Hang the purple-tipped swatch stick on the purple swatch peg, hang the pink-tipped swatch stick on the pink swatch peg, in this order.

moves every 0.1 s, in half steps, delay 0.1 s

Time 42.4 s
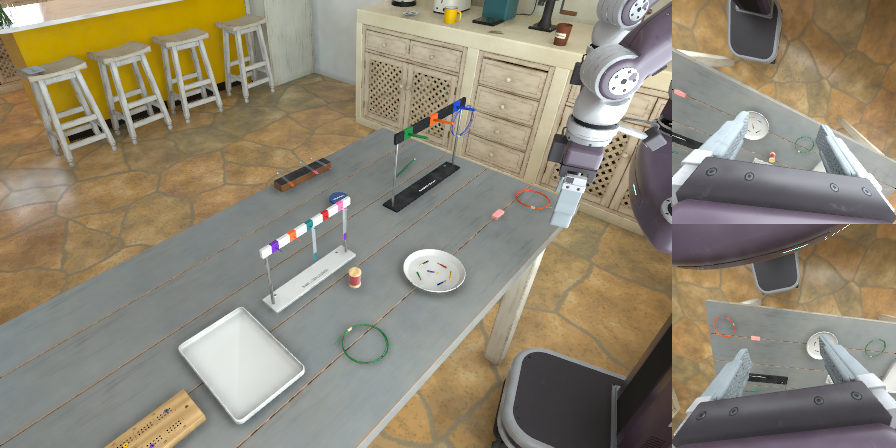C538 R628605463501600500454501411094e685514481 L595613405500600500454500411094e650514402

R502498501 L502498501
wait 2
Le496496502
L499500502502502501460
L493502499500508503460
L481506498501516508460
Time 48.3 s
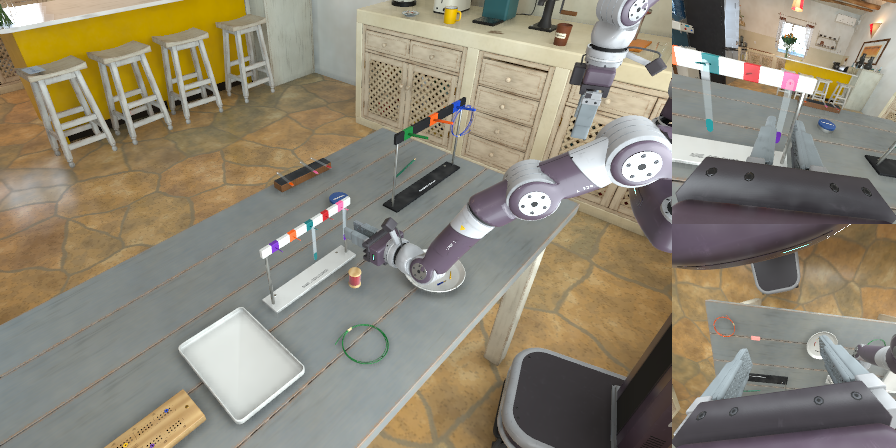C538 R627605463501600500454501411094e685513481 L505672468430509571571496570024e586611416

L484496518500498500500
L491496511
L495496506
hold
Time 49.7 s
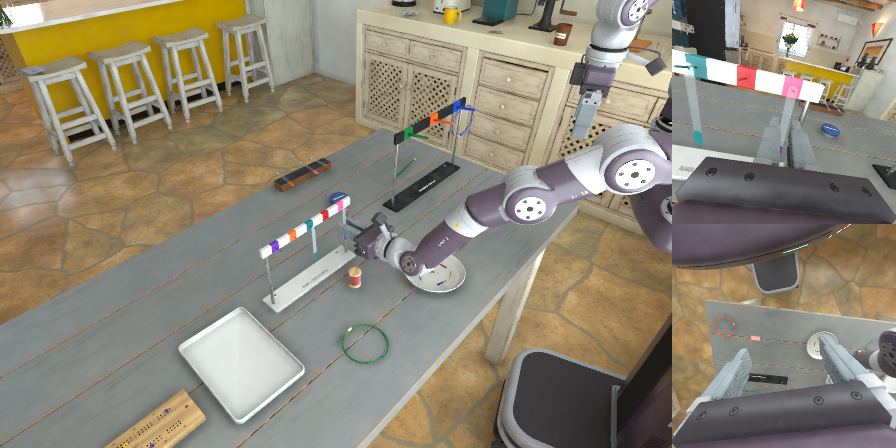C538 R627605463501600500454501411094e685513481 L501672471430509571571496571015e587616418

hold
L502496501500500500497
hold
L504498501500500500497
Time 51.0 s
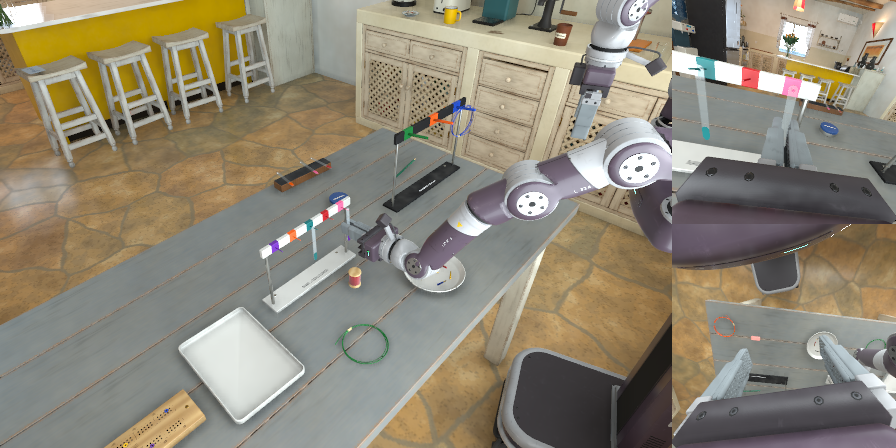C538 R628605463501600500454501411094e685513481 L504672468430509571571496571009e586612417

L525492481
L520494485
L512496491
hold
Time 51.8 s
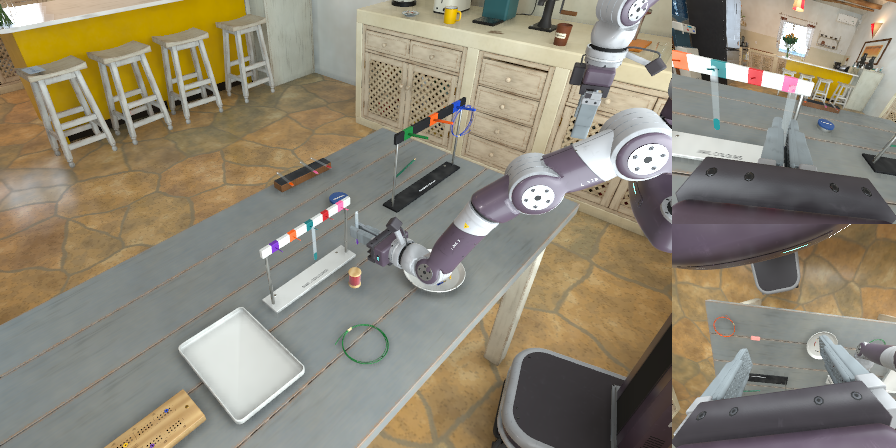C538 R627605463501600500454501411094e685513481 L508670464430509571571496571009e586607415

B507531500
B510543501
B513552501
B515560501
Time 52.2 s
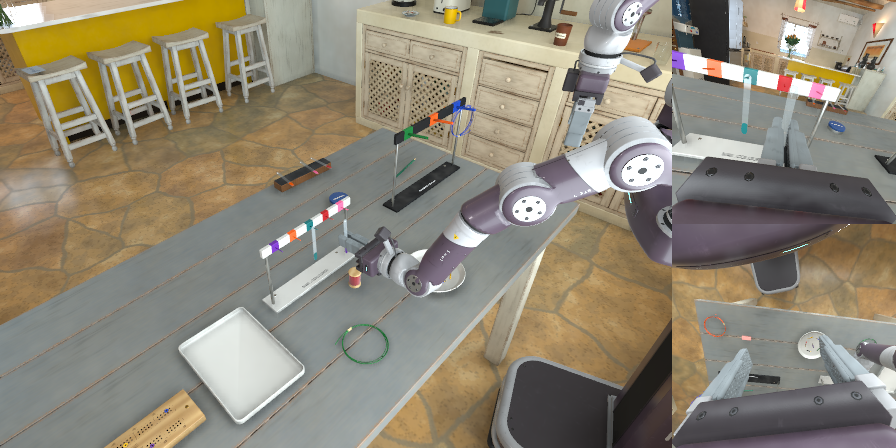C538 R618605453501600500455500411094e677514472 L499670453430509570570496571009e578608406

B515563500
B515564500
B514560501
B513555501
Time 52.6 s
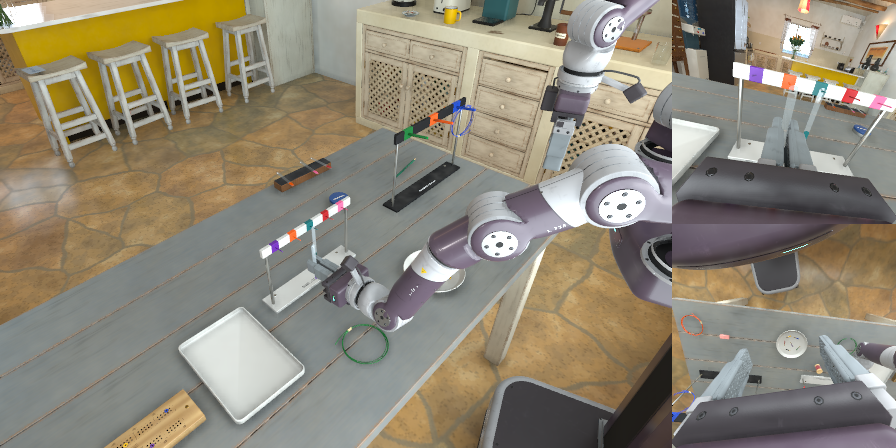C538 R600605431501600500455501411094e660513452 L481671432430509571571496571009e561607386

B511546501
B509536500
B506523500
hold
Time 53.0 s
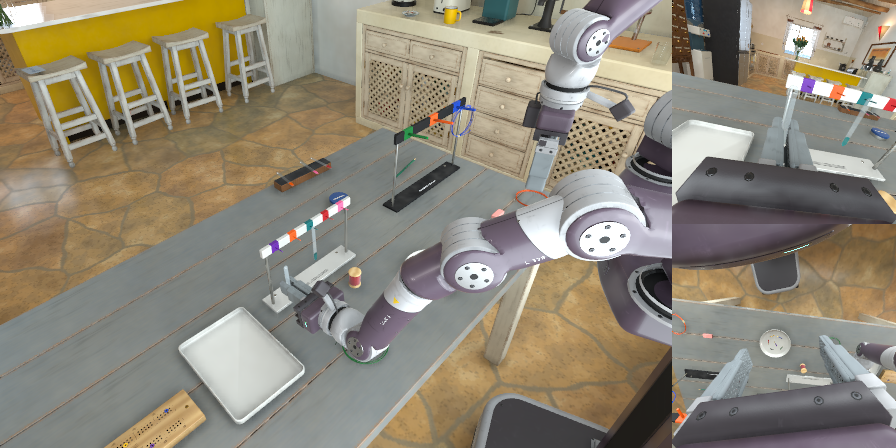C538 R588605417501600500455501411094e647513436 L469671417430509570570496571009e548607370

hold
hold
hold
hold
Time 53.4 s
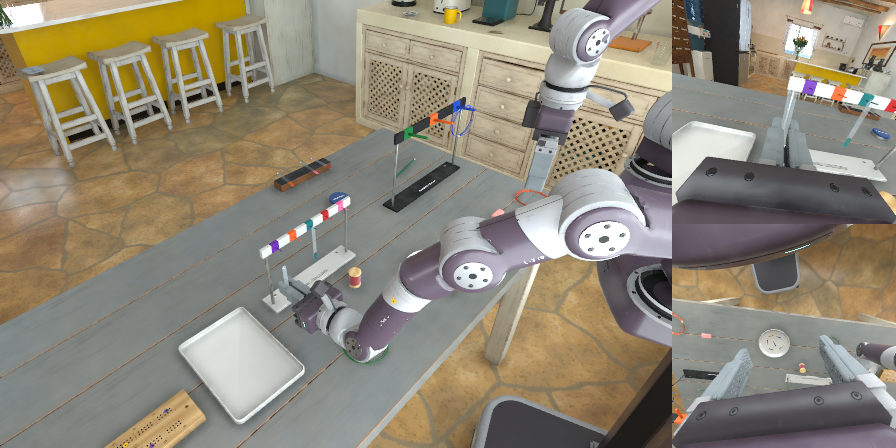C538 R588605417501600500455500411094e645513434 L469670417430509570570497571009e546607368

hold
hold
hold
hold
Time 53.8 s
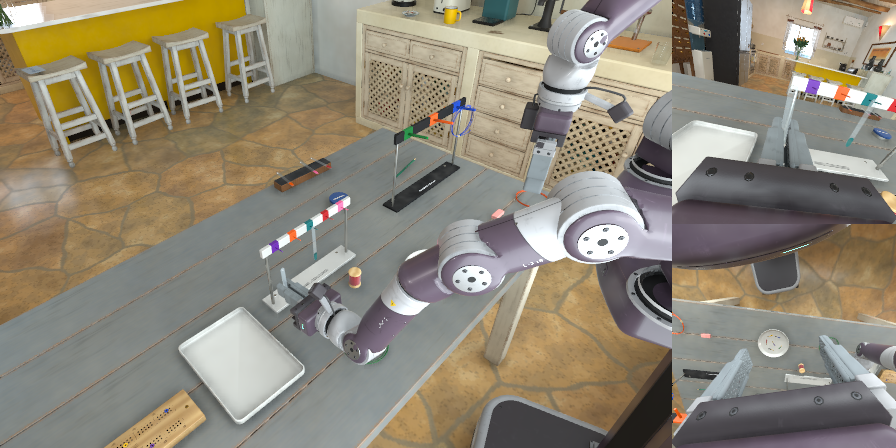C538 R587605416501600500455501411094e645513434 L468671417430509570570496571009e546607368

L503498505
L504500508
L508500516498500499500
L511500521
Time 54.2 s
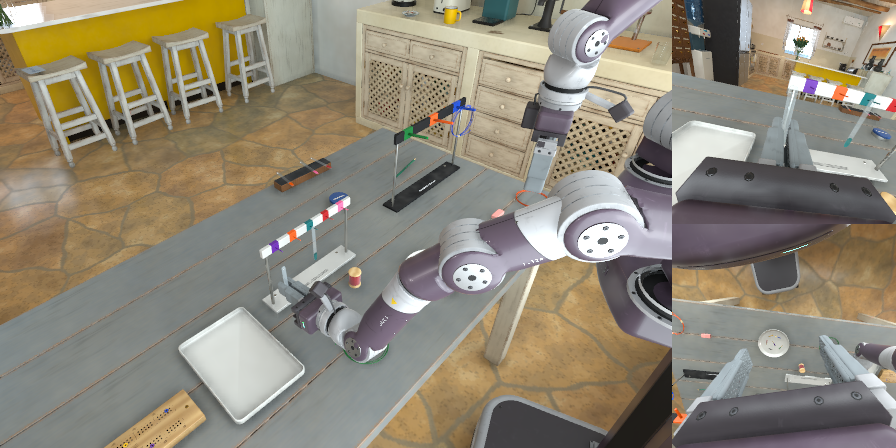C538 R588605417501600500455501411094e645513434 L469671418430509570570496571009e546608369

L513498528498500499500
L517498534498502499500
L516496535497502498500
L509498530
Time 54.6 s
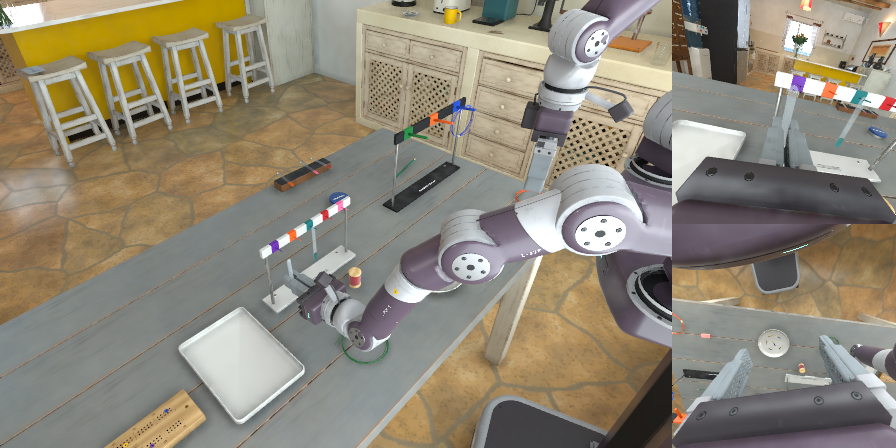C538 R588605417501600500455501411094e645513434 L472671424430511571571496570009e547606372

L499498527
L491498521
L492500514
L495500506
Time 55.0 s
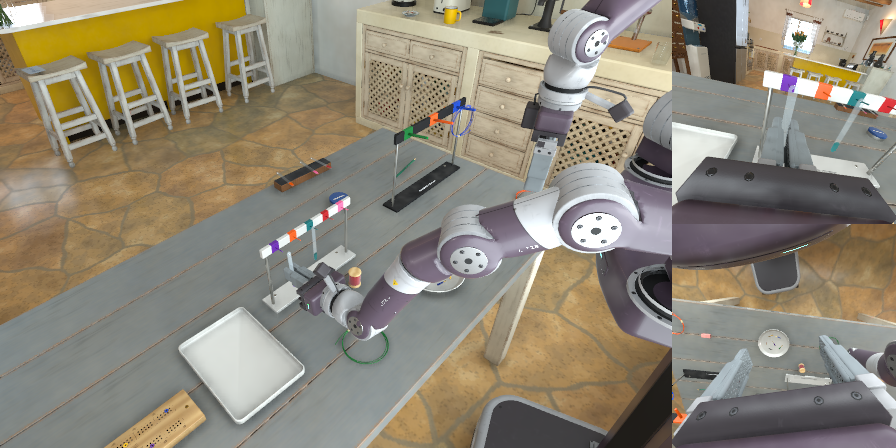C538 R588605417501600500455501411094e645513434 L471671429430512571571496570009e548607376

L498498503
L500498503
hold
hold
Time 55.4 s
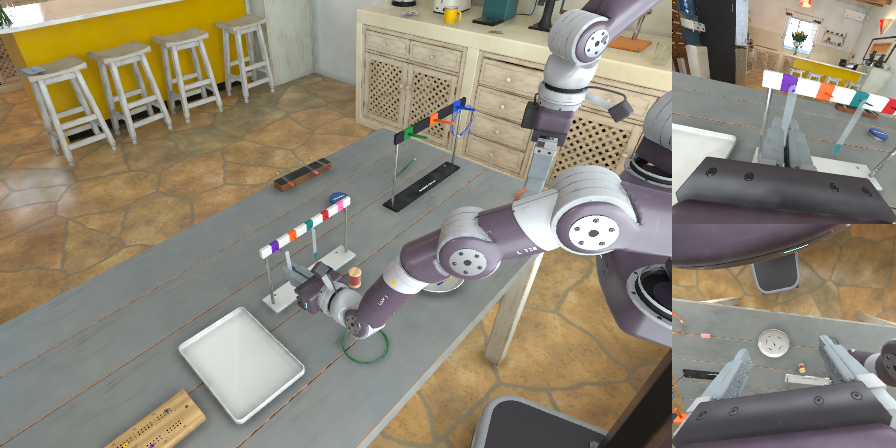C538 R588605417501600500455501411094e645513434 L470671430430512571571496570009e548608376

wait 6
L496496502
L490496503
L493498502
L498498503
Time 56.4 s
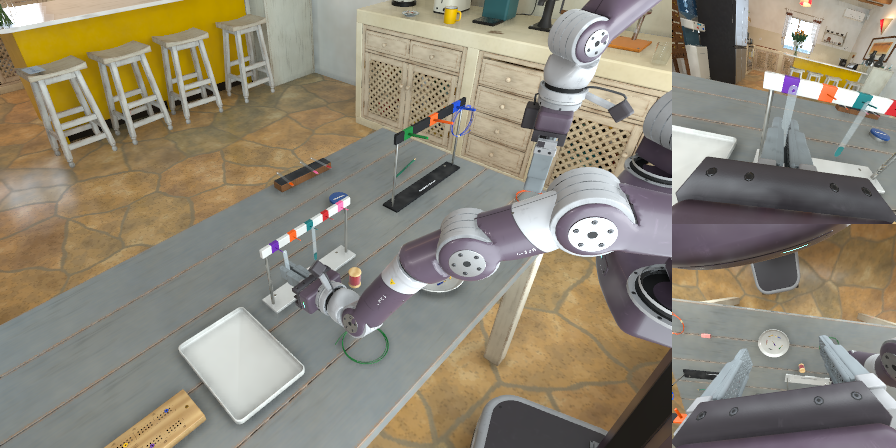C538 R588605417501600500455501411094e645513434 L468671430430512571571496570009e548609376

L500498503
L499498504
L496498505
L495498506
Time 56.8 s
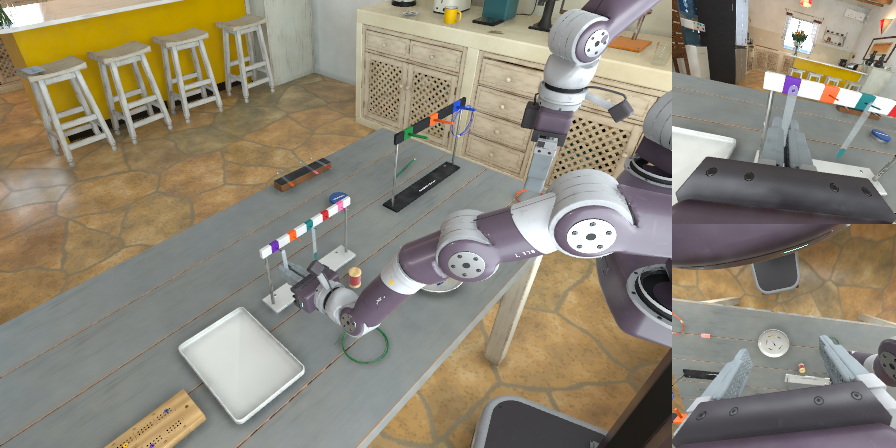C538 R588605417501600500455501411094e645513434 L468672431430512571571496570009e548610376

L495498506
L495500509
L495498509
L495498509
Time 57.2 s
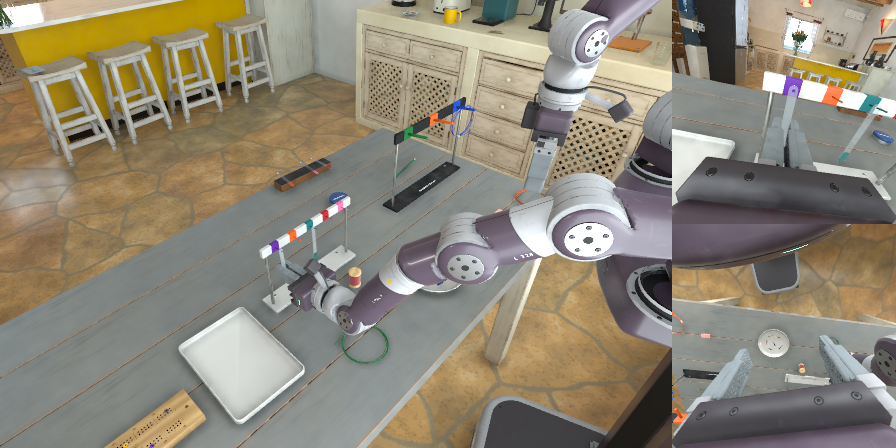C538 R588605417501600500455501411094e645513434 L466672433430512571571496570009e548611377

L498498506
hold
L502498501
hold
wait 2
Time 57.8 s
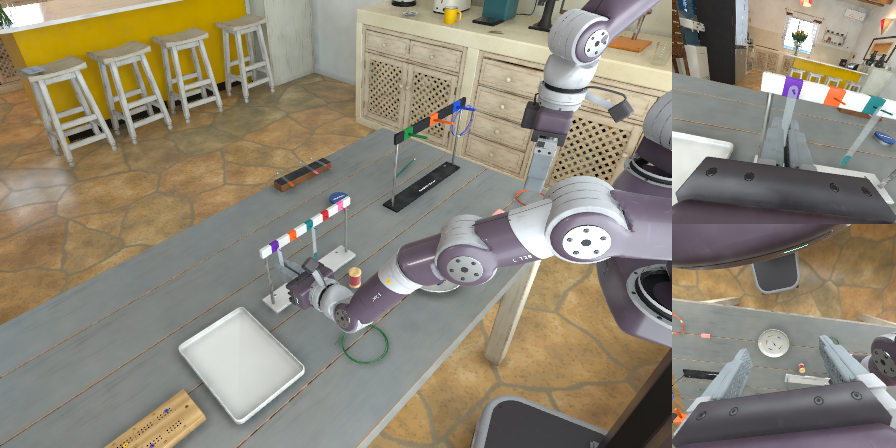C538 R588605417501600500455501411094e645513434 L465672434430512571571496570009e548613378

R497502508500496500460 L503498500500500500517
R489506517500490500460
R479512530502482501460
R469518539502476501472 L503498500
